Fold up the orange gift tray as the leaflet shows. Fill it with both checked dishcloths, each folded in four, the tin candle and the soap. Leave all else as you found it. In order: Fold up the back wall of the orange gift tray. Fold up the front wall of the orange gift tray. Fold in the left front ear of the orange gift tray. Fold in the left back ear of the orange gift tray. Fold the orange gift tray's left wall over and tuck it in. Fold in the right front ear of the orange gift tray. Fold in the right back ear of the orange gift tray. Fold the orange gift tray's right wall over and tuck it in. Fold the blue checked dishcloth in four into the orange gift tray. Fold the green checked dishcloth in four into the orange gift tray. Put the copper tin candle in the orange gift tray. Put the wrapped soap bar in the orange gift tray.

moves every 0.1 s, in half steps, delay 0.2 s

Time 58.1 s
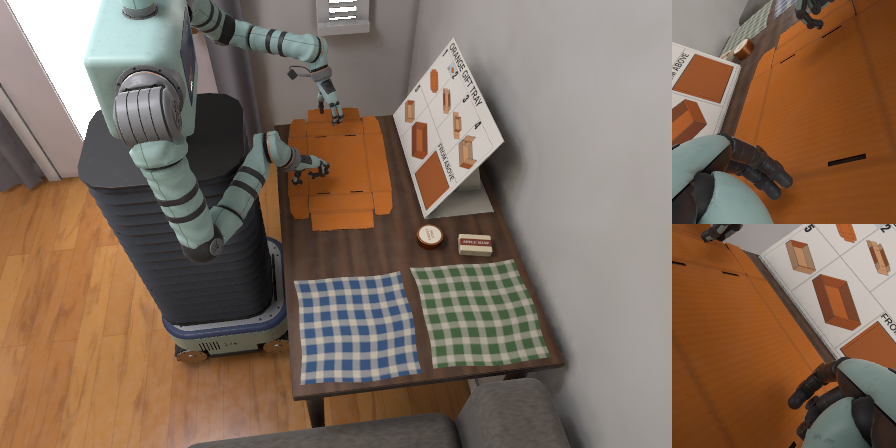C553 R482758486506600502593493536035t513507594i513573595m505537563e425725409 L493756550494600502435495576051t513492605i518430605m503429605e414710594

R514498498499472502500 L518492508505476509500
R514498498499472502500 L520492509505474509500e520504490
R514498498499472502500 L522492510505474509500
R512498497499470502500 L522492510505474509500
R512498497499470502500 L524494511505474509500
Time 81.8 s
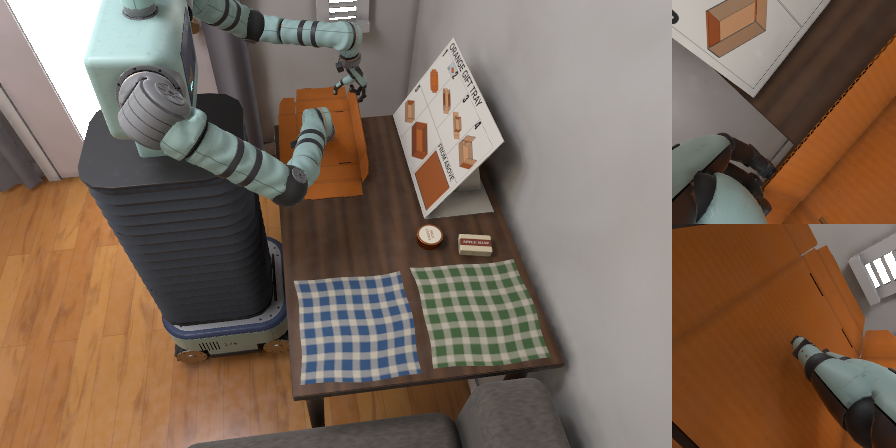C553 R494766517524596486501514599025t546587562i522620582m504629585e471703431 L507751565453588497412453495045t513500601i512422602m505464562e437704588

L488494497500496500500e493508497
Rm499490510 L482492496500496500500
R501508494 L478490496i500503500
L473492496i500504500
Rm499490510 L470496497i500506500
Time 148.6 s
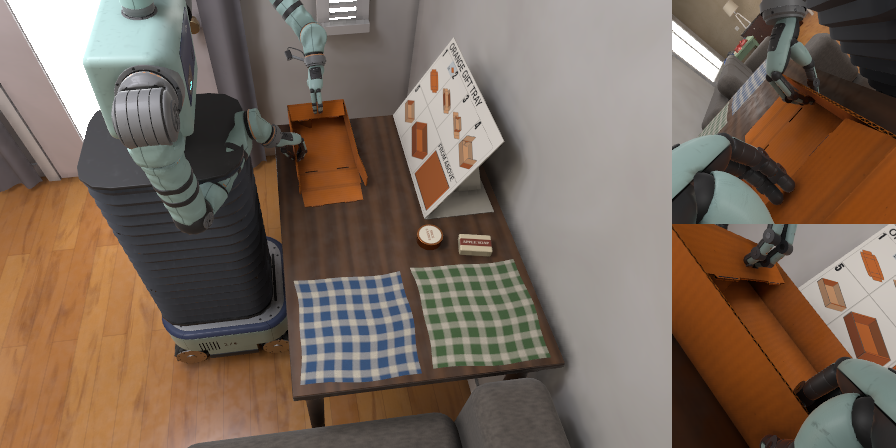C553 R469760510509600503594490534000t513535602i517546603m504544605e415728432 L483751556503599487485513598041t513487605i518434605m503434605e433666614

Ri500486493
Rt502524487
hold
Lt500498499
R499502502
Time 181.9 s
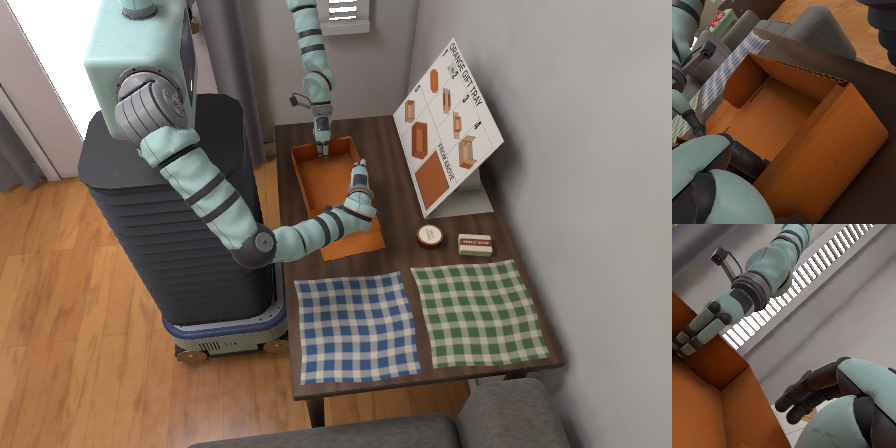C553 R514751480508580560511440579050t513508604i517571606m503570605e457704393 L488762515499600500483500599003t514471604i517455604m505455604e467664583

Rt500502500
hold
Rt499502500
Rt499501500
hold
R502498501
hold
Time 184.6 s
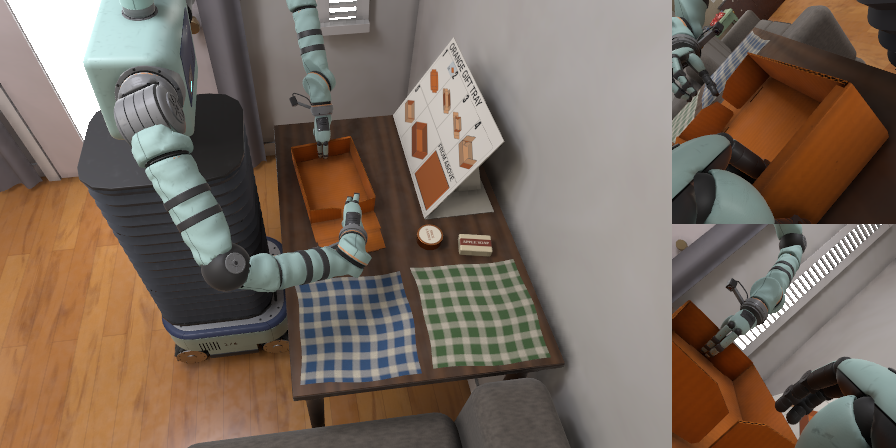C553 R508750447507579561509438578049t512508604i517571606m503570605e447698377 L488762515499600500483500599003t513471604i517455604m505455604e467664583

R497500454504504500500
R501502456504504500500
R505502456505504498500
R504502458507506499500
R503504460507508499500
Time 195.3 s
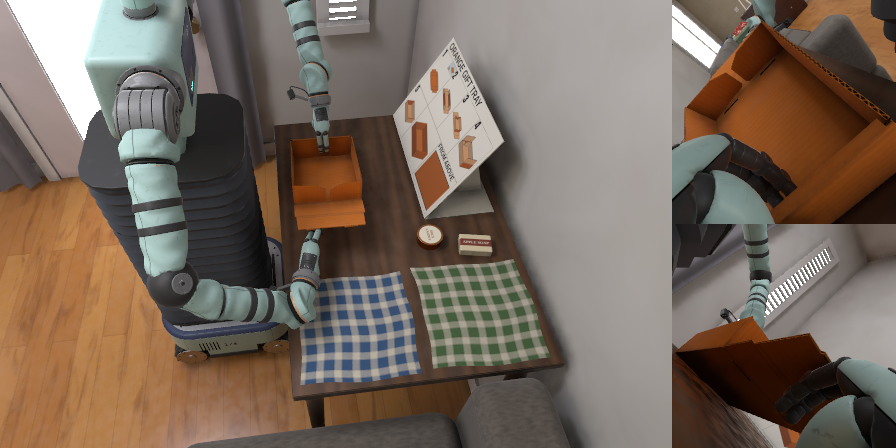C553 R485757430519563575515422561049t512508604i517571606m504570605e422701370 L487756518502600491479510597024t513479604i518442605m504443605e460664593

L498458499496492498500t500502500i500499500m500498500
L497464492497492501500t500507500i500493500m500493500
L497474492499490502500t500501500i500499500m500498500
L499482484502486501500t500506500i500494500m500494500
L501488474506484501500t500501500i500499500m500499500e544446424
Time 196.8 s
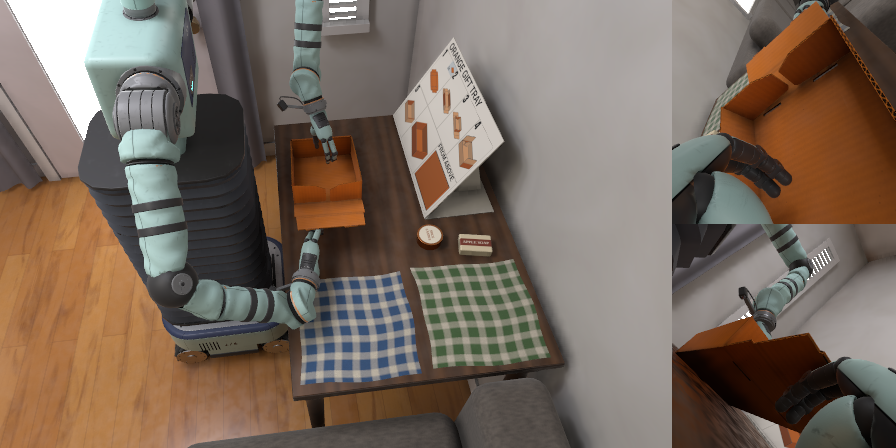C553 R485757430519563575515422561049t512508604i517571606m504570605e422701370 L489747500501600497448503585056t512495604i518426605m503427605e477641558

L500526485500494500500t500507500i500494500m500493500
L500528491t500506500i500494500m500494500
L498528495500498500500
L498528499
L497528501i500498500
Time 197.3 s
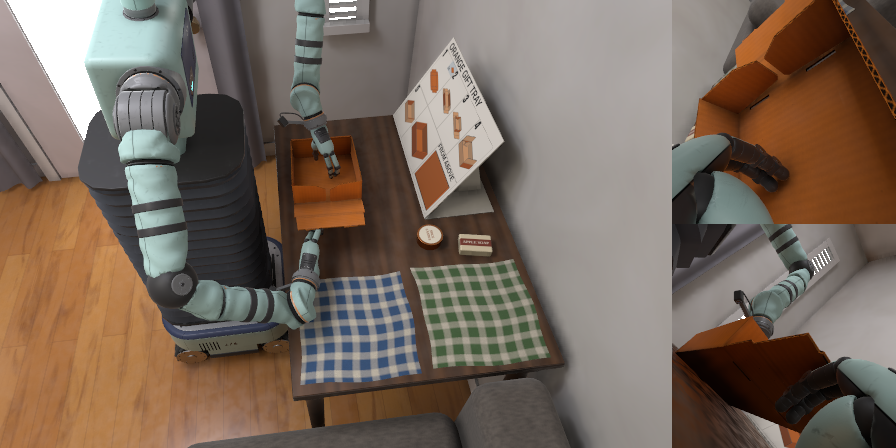C553 R485757430519563575515422561049t512508604i517571606m504570605e422701370 L490755495500600499443501582071t512502605i518419606m503419605e478648552

Rm500501500 L497526501
Rm499502500 L497518501
hold
Li500501500
hold
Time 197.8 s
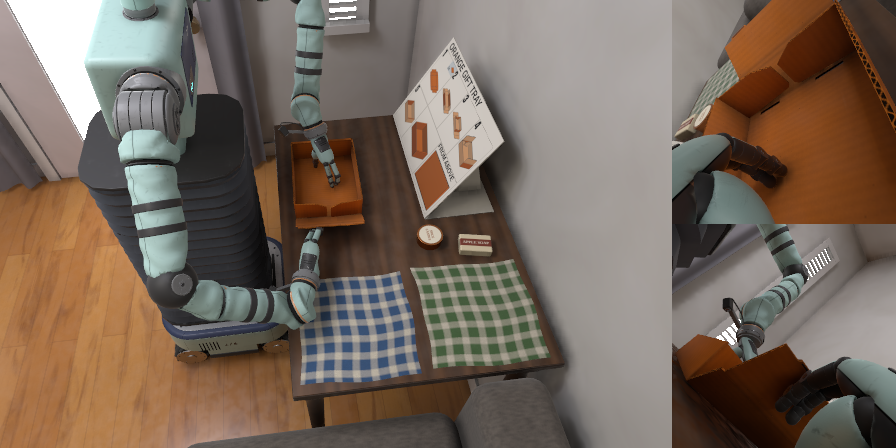C553 R485757430519563575515422561049t512508604i517571606m504570605e422701370 L490762494500600499442501582077t512505605i518416606m504416605e478655552

hold
L499500502
Rm501502500 L499504502
L498504504
L498502504m500500501
L499502502
L497504501
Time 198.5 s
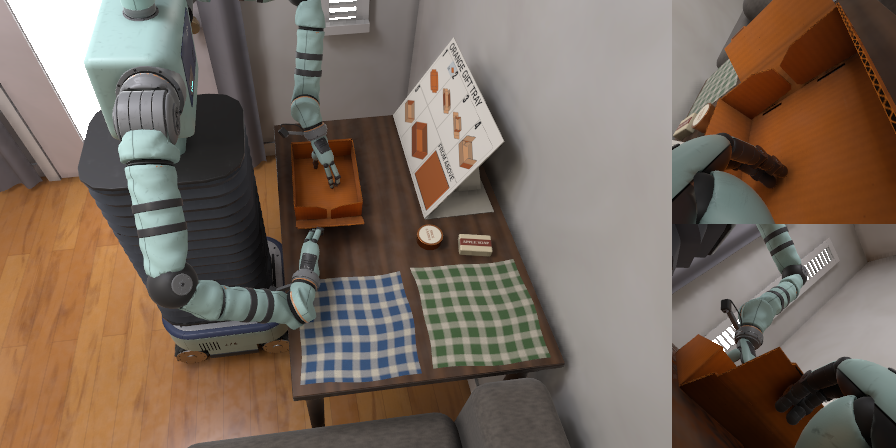C553 R485757430519563575515422561049t512508604i517571606m503570605e422701370 L490763494501600499442501582076t512505605i518417606m504416605e478656552

hold
hold
R501494507503498499500m500502500
R502490514505496498500 L499504502
R503486517507494499500 L499506502t501500500
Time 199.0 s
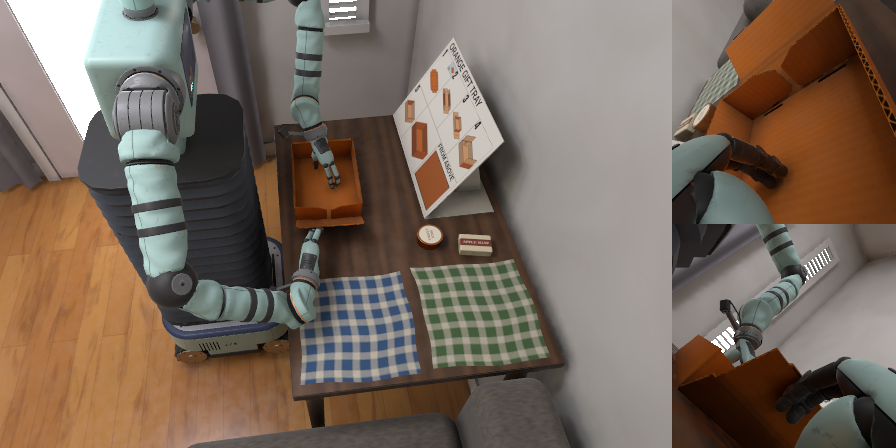C553 R485757430519563575515422561049t512508604i517571606m504571605e422701370 L490763494501600499442502582076t512505605i518417606m503417605e478657552

R505484518507494499500
R506482520507494499500
R506482520505494498500 Lm500498501
R508482521505494498500 L496506503
R508482521507494499500
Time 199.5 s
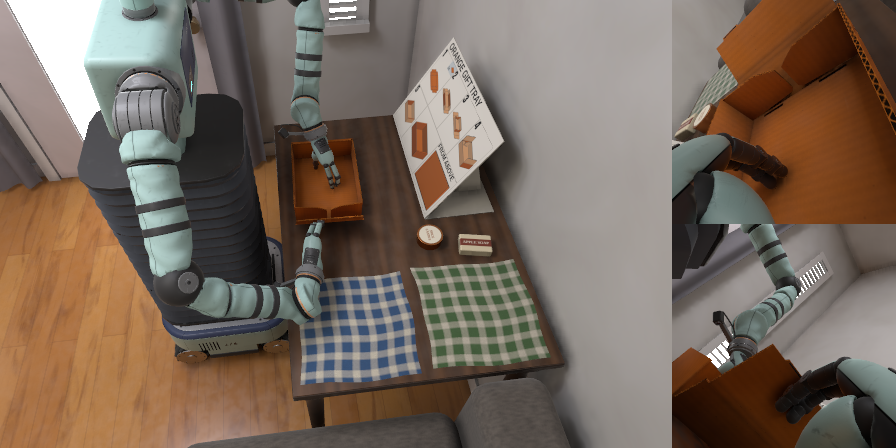C553 R486753434516558580511418557050t512508604i517571606m504571605e425702372 L490763494502600499442502582076t513505604i518417606m504417605e478657552

R509484524509492500500
R510488527510492498500
R509490528510492498500m499500500
R508490530512492499500m500499500 Lt501499500
R511492529509492500500
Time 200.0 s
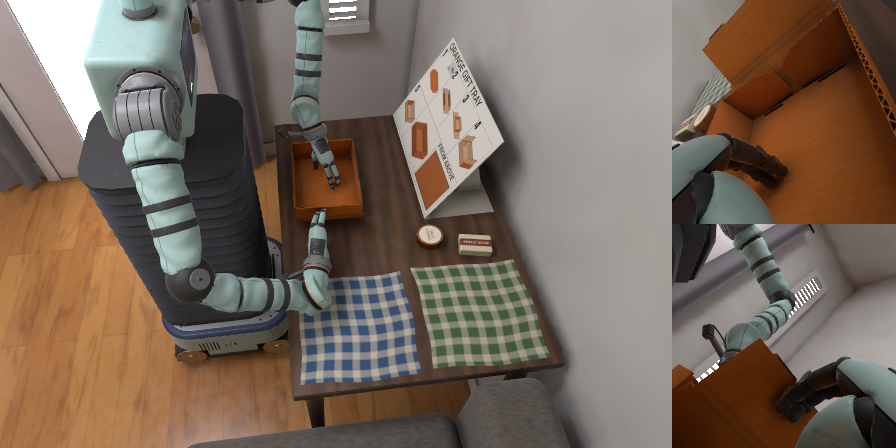C553 R488750440511551585507414551049t512508604i517569606m504572605e430704375 L490763494502600499442502582076t513505604i518417606m504417605e478657553

R511492529503492499500i500502500m500499500 Lm499498500
R510492531498490499500
R508492530496490500500i501503499
R508492530493490501500 Lm500498501
R508492530491490500500
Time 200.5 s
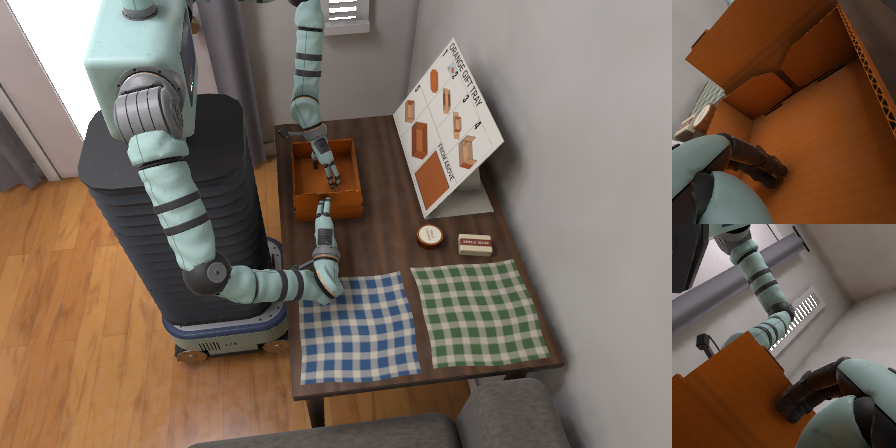C553 R491748448504546589502411546049t512508604i518570606m503571605e436707380 L490763494501600499442502582076t512505604i518417606m503417605e478657552

R505494527491490500500i500502500
R503494526489492499500 Lt501499501
R502496523487494499500 Lm500497501
R500498520487494499500i499502501
R499498517489496499500i499501501
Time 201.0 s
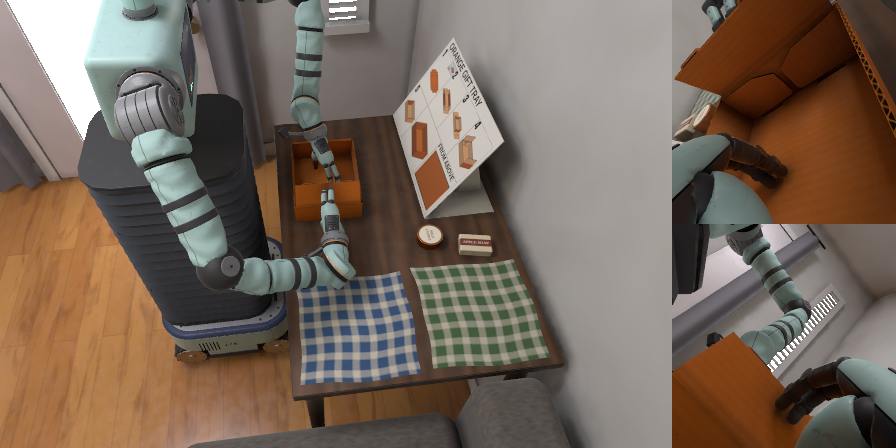C553 R493747455496553585497415553049t512508604i518571605m503570605e442705382 L490763494501600499442502582076t513505604i518417606m503417605e478657552

R500500515491496500500i499499501m500503501 Lt501499500
R499500511494498499500i500498500
Rm500504501
Rm500504501
Rm500504501 Lt501499500
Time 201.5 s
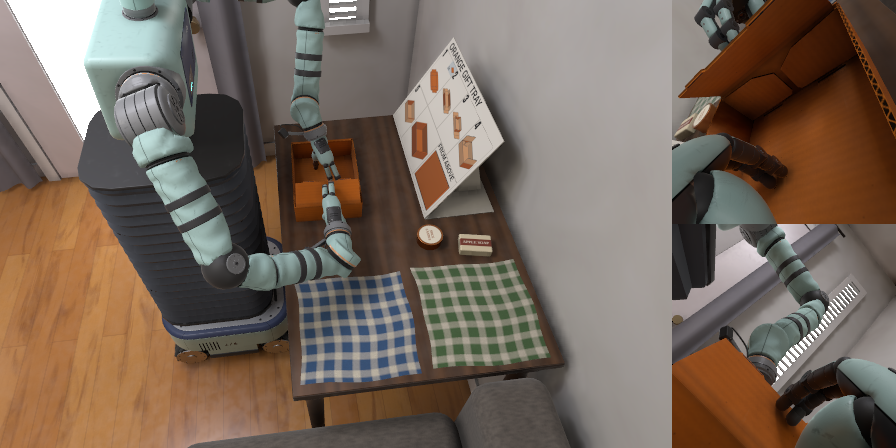C553 R493747458493560580495420559049t512508604i517572606m503569605e445704382 L490763494501600499442502582076t513505605i518417606m503417605e478657552

Rt500499500m500504501
R497500505494500499500m500504501
R497500507489500499500i500501500m500504501 Lt501499500
R498500510489500499500 Lm500496501
R498500508487500499500t500499500m500503501
R498498508486500498500m500503500
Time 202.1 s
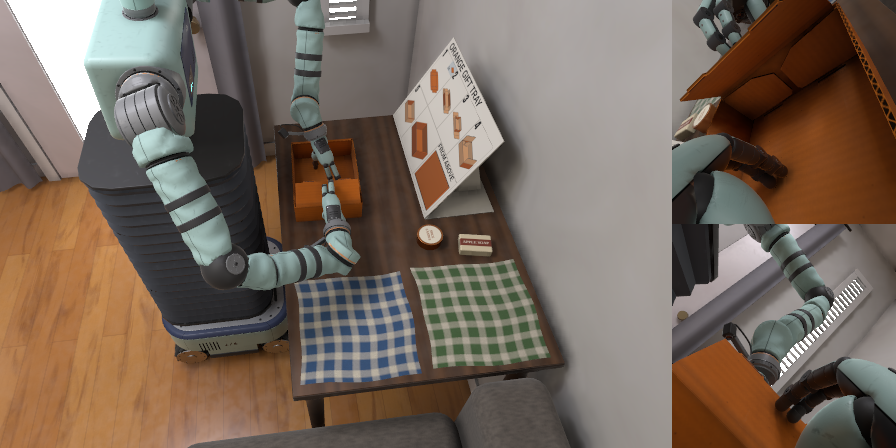C553 R493747459493563578494422563051t512508604i518571605m503572605e445703381 L490763494501600499442502582076t513505604i518417606m503417605e478657552

R498500510485500500500t501498500i500501500m500503500
R498500510483498499500
R498500508483498499500i500502500
R498500508483500499500t500499500i500501500
R499500506483500499500m501500500
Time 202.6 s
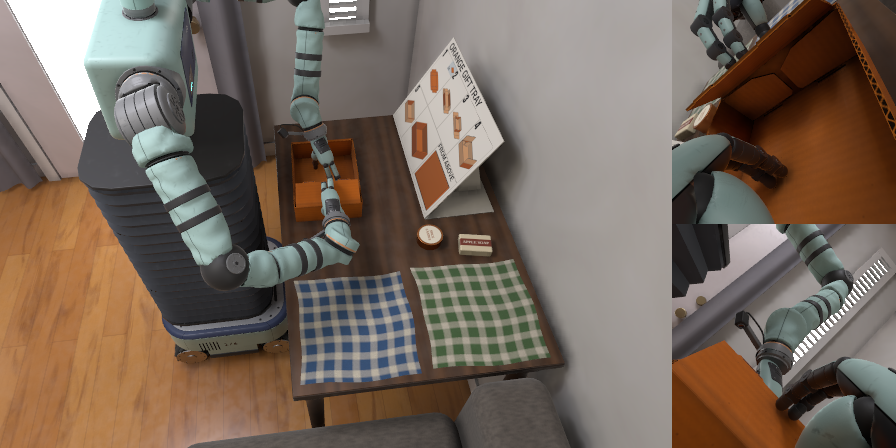C553 R492748461494573569493431572054t513506604i518572605m503575605e446700378 L490763494502600499442502582076t513505604i518417606m503416605e478657553

R499498506481500498500m500499500
R499498506481500498500t500501500i500498500m500498500
R500500504481500498500t500506500i500497500
R498500504480500500500t501515499i500492500m500495500
R498498504480500500500t501525496i500485498m500491499
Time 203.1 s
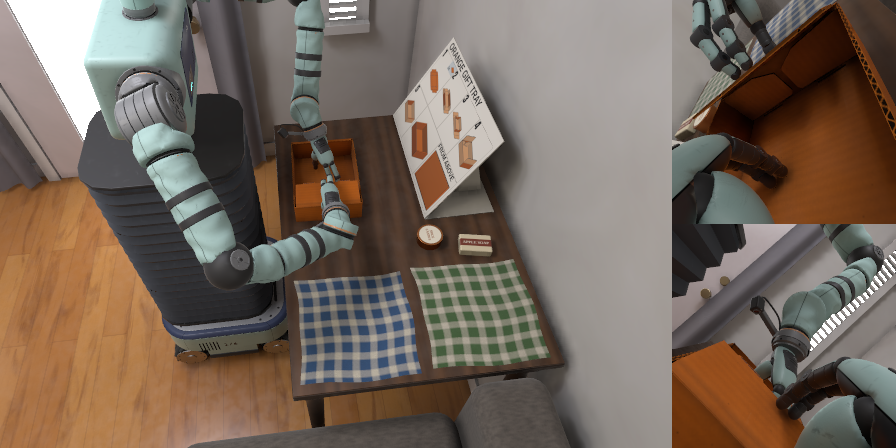C553 R492749462495583556492444583055t513506604i518573605m504575605e449695376 L490763494502600499442502582076t513505604i518417606m503416605e478657553

R498498504481500498500t501520497i500487499m500492499
R499498506481500498500t501516498m500494500 Lt501500501
R498500508480500500500t501511499i500496500m500497500
R498504508480500500500t500507499i500499500m500499500
R498508508481498498500t500501500i500502500
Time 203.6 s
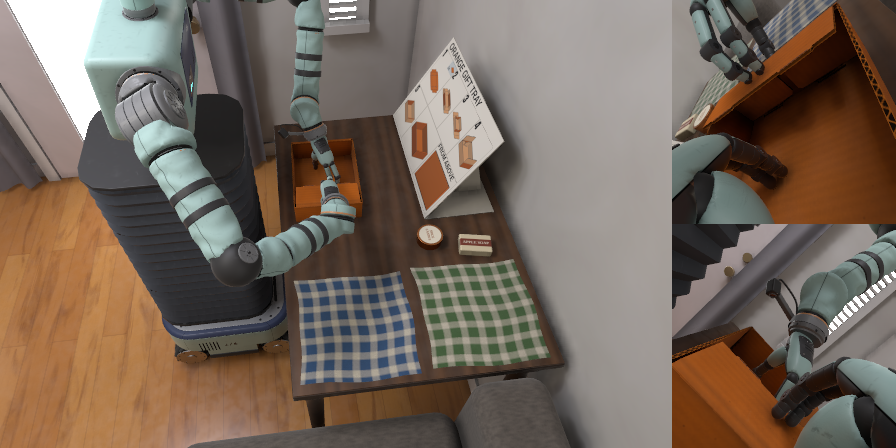C553 R492749461497592540492460591037t513515604i518562605m504566604e454689375 L490763494502600499442502582076t513505604i518417606m503417606e478657553

R499514506481498498500t500497500i500504500m500501500
R499518506481500498500t500499500i500503500m500499500 Lt500498500i500502500m500499500
R498518504480500500500i500502501m500499501 Lt500493501i500505501m500502500
R497514501480500500500i500498501m500501501 Lt500488502i499508501m500505500
R498512499483500499500t500507500i500496500m500499501 Lt500489502i500506501
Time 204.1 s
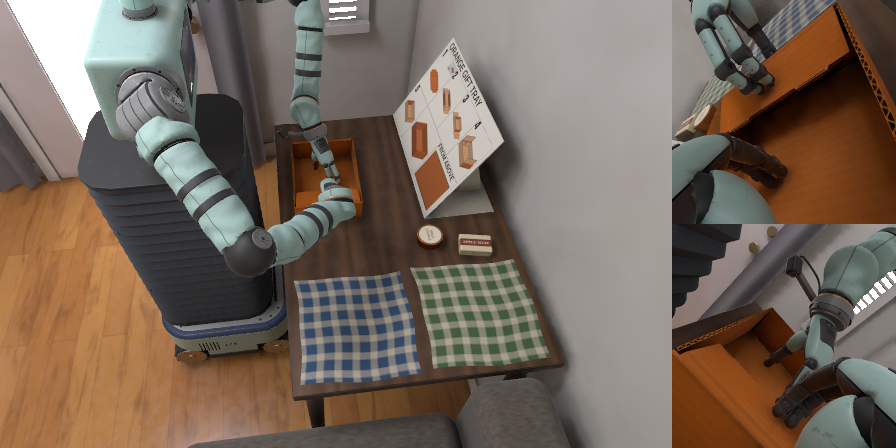C553 R493753462498597523491477597039t513513604i518565605m504566604e461683376 L490763494502600499442502582075t513504605i518417606m503416605e478657553

R501512498483500499500t500507499m500499500 Lt500493501i500502500m500503500
R501512498483500499500 Lt500496500i500501500
R498512499485500500500 Lt500498500i500499500m500501500
R498514499487500499500t500502500m500499500 Lt500498500
R500516500492498498500 Lt500499500i500498500m500500501
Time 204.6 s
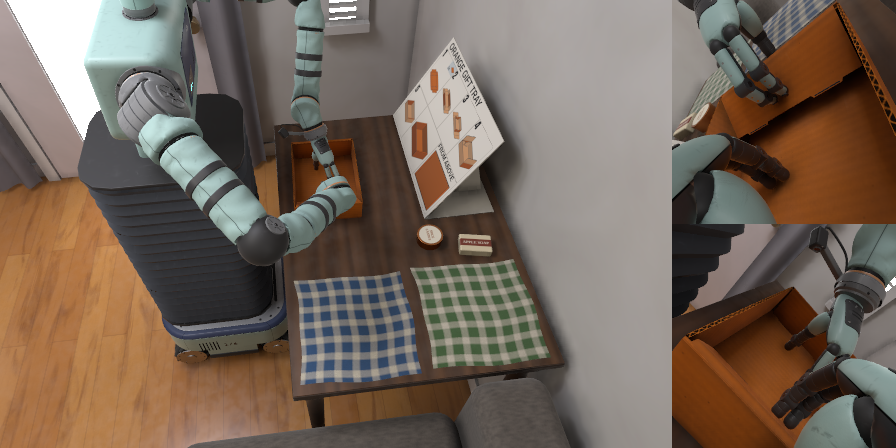C553 R493756461499600509491491599034t513518604i518563605m504565605e466679380 L490763494501600499442501582071t513502605i518421606m503417605e478656552

R500518500494500499500
R498518499494500499500t500504500i500495500m500497500 Lt500501500
R498510499 Li500498499
hold
Rt500506499i500494499m500497500
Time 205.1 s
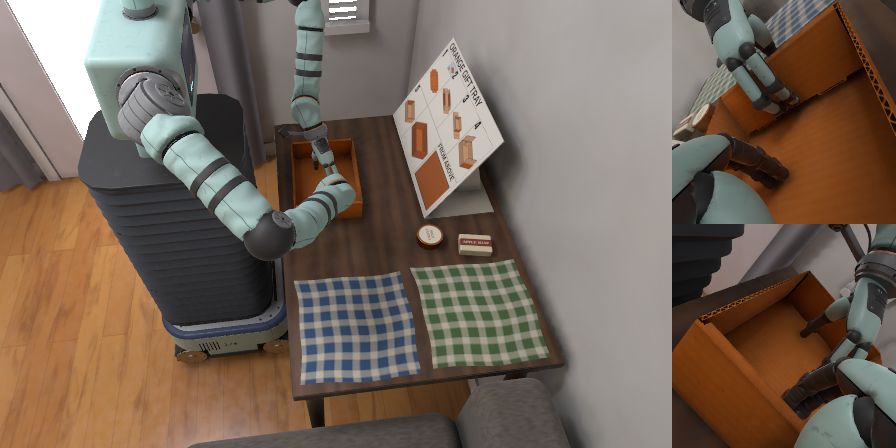C553 R493760461500600500491500600032t513519604i518563605m504564605e468680382 L490763494501600499442501582072t513503605i518419606m503417605e478656552

Rt500507499i500493499m500497500 Lt500501500
Rt501509498m500496499 Li500499500
Rt501510498i499493498
Rt501511497i499492498m500496499
Rt501512497
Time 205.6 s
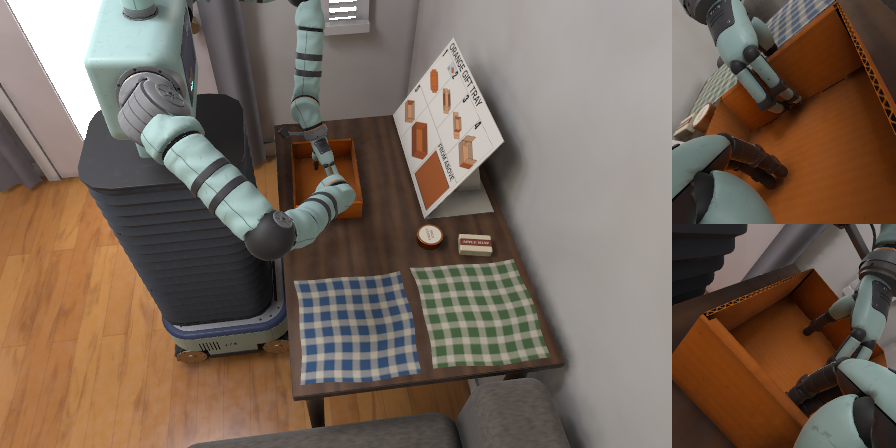C553 R493761460501600499491501600025t513522604i518558605m504560605e468680382 L490763494501600499442501582074t513504605i518417605m503418605e478656552

R500498500t501513497i500491498
Rt501514496i500490498m500496499 Lm500499500
R500500500t501515496
R498500499t501516495i499488497m500495499
R499500497t501517495i499487497m500494499
Rt501518494i499487496m500494498
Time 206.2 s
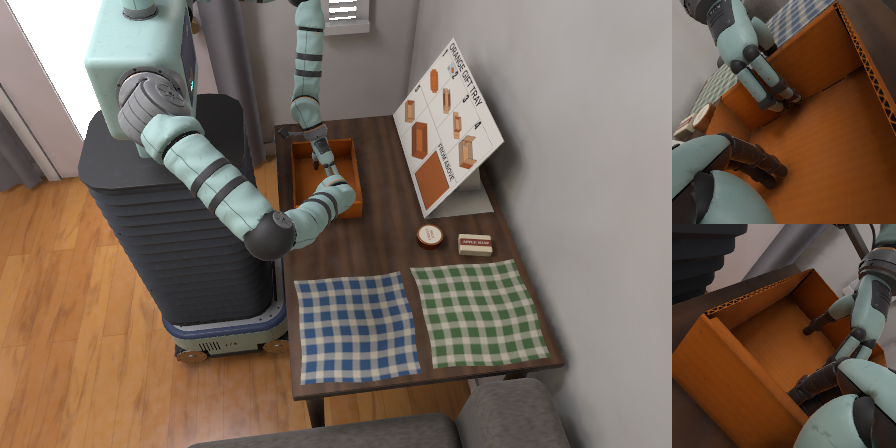C553 R493761460500600499491501600022t513523604i518558605m504558605e468680382 L490763494501600499442501582074t513504605i518417605m503418605e478656552

Rt502518494i500486496m500494498
R499500497t502519494m500493498
Rt502520493i500485495
R500500496 L496508503
Rt502521492i499483494m500492497
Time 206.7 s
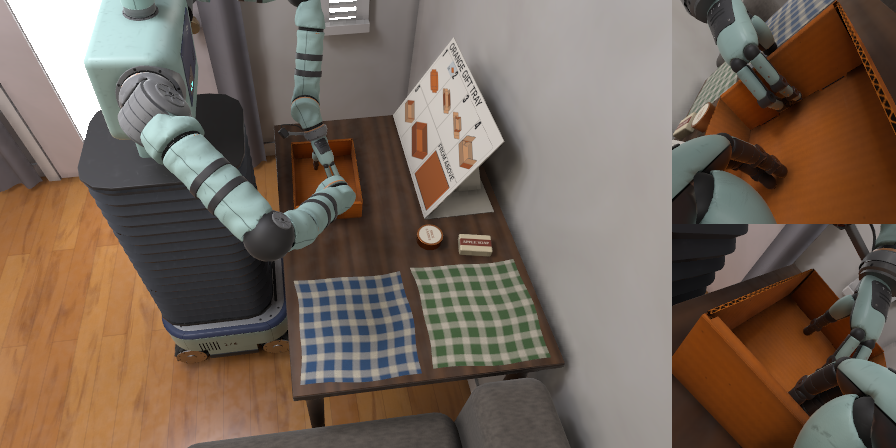C553 R493761460501600499491501600020t513525604i518557605m504558605e468680382 L490763494501600499442501582074t513503605i518417605m503417604e478656552

R501500494t502522492i499482494m500491497 L496506503
hold
R499500493t502523490i499481493m500490496
hold
Rt502523490i499479493m500490496
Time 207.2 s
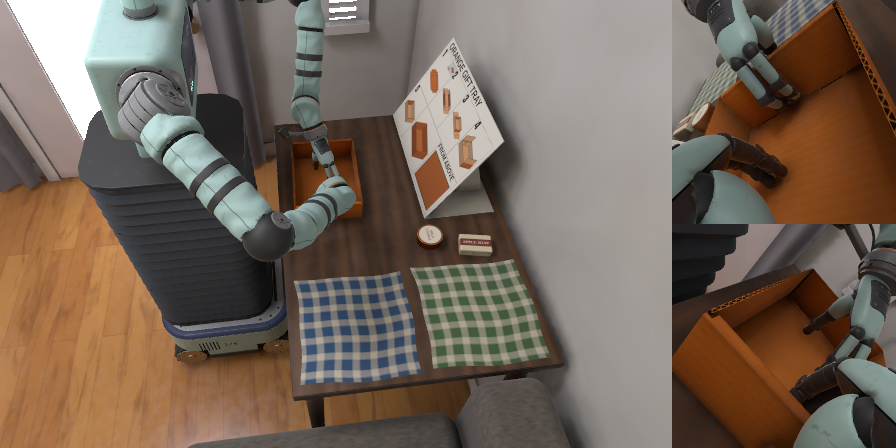C553 R493761459501600500491500600019t513526604i518558605m504558605e468680381 L490763494501600500442501582074t513503605i518417605m503417604e478656551

R499498497500500500500t503523490i499480493
Rt503524489i499480492m500490497
hold
R498496504
Rt503522490i497485494m501495499
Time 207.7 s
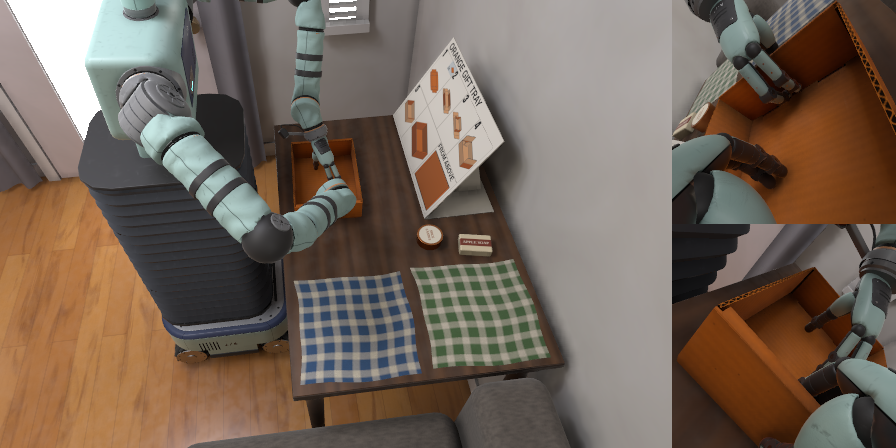C553 R493762458500600500491500600004t513533602i519549603m503550602e467680381 L490763494501600500442501582075t513504605i518417605m503417604e478656552

hold
R498498504t503523489i497484494m501494498
R498504504
R498510504 L498508504
R499512502
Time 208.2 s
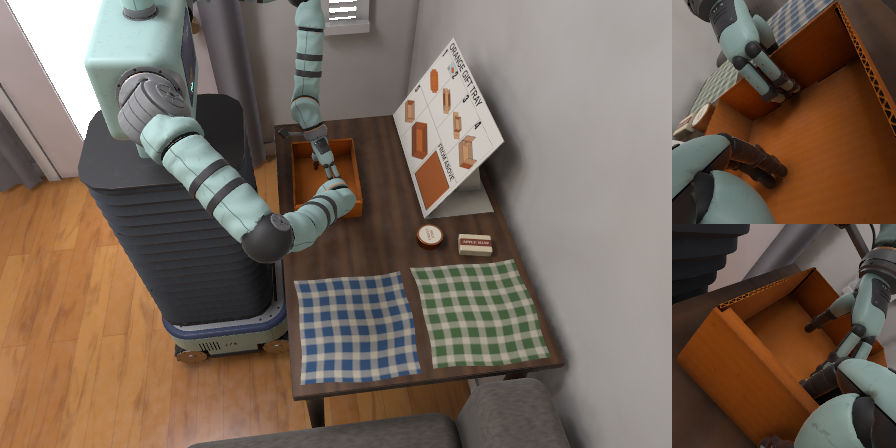C553 R493762458501600500491500600004t513533602i517549604m504549603e467680381 L490763494501600499442501582075t512504605i518417605m503417604e478656552

hold
hold
R499512502
hold
hold
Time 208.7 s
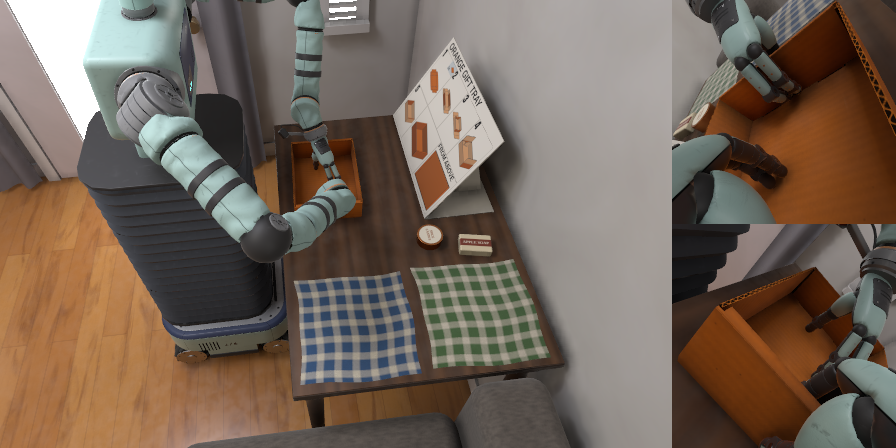C553 R493762458501600500491500600003t513533602i517548604m504549603e467681381 L490763494501600499442501582075t513504605i518417605m503417604e478657552

hold
R499502502t503521490i500487494m500496499
R499506502t502515494i500491496m500497499 L496506503
Rt501505499i500497499m500499500
R498504504t500499500i499500500m500500499
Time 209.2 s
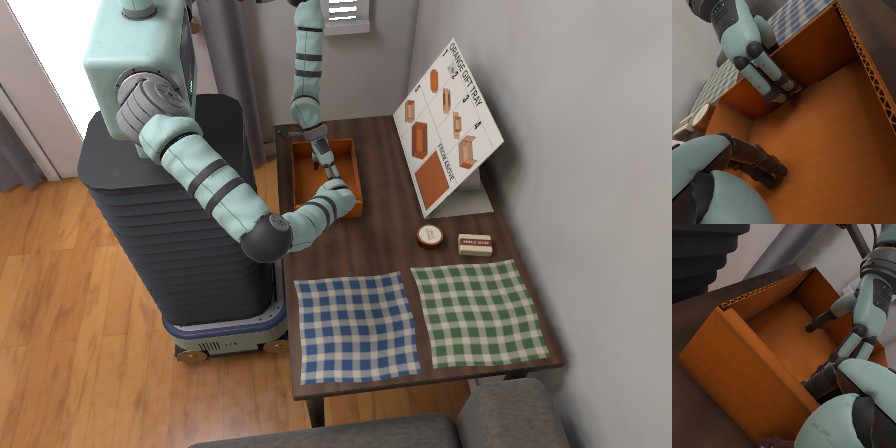C553 R493762458501600500491500600004t513533602i517548604m504549603e467680381 L490763494501600499442501582075t513505605i518417605m503417604e478657552

R498502504t500499500i500501500m500501500
R499498502t500501499i499500500
R499496502t500501499i500501500m500501500
R499494502t500498499i500503500m500503500
R499492502i500504500m500503500
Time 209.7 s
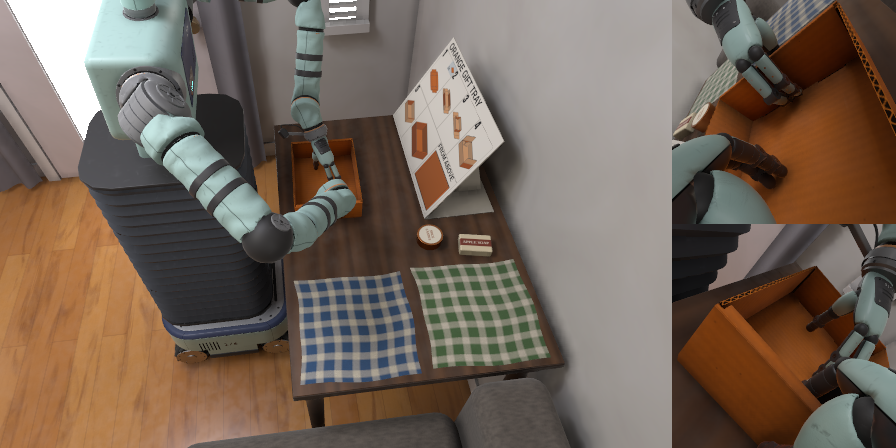C553 R493762458500600500491500600008t513530603i516550604m504550603e467681381 L490763494501600499442501582075t513505605i518417605m503417604e478657552

R499490502t500498500m500503500
R498492504t500495501i501503501m500503501
R498492504t500494502i501503501m500503502
Ri501503501m499503502
hold
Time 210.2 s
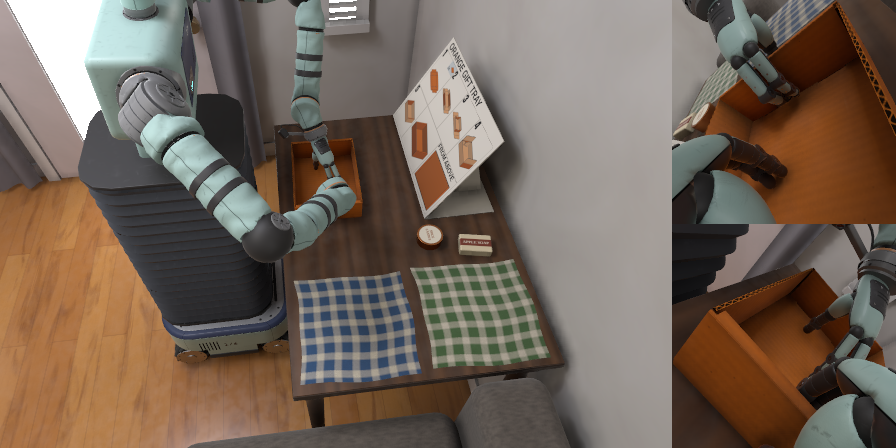C553 R493761458501600500491500600014t513527603i516554604m504554603e468680381 L490763494501600499442501582075t513504605i518417605m503417604e478656552

Rm499502500
Rt500499500i500501500m500501500
hold
hold
R497498501
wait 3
R497484501t500498500i500502500m500502500 L498496504501498503500t500496500i500504500m500502501
R497472501499500502500t500497500i500503500m500503500 L497486505501496503500t500490501i500508501m500504501
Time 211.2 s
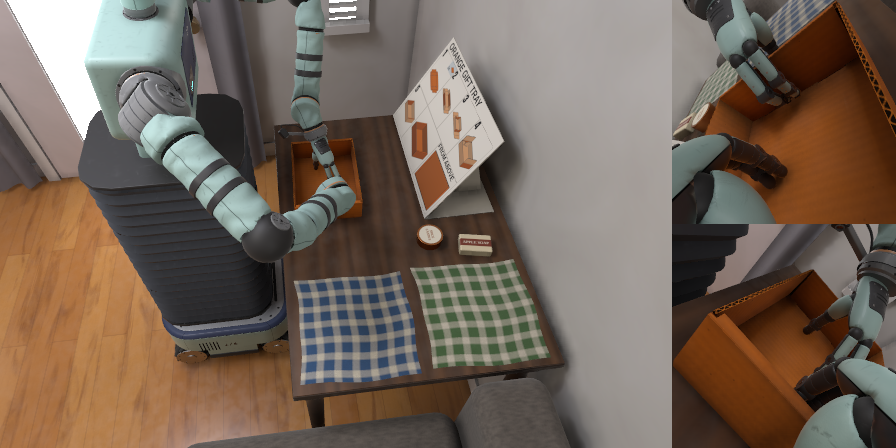C553 R493761459501600500491500600023t513521604i517557605m504557605e467680381 L490763494501600499442501582075t513504605i518417605m503417604e478656552

R499464502t500496500i500504500m500504500 L498474504502496501500t501481501i500513501m500508500
R499458502 L496468503500496500500t501480500i500513501m500508500
R498450499500502500500t500496500i500504500m500504500 L496468503500494500500t500506498i500496499m500499500
R496446498500504500500i500502500 L497466501500492500500t499511498i500493499m500498500
R498444499500506500500t500495500i500505500m500505500 L499464497500488500500
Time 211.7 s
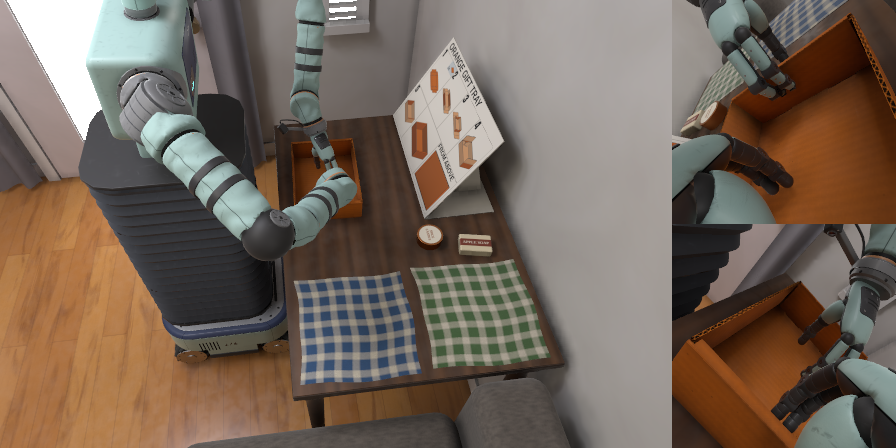C553 R493752458500600499491501600031t512518604i517561605m504561605e468675379 L490758495500600500439500580046t513486606i518430606m503425605e478652552

R499448497502510501500t500497500i500502500m500502500 L500464496500484500500t500504499i500499499m500501500e500464480
R501462489502518501500t500496500i500503500m500503500 L502462492500482500500i500501500e499462478
R502474481500526500500i500502500 L501460487500482500500t500498500i500502500m500503500e499468484
R504480473499530502500m500502500 L502462486500480500500t500495500i500502500m500502500e498472481
R504484467500532500500i500502500 L501466483500480500500t500489500i500506500m500503500e498474477
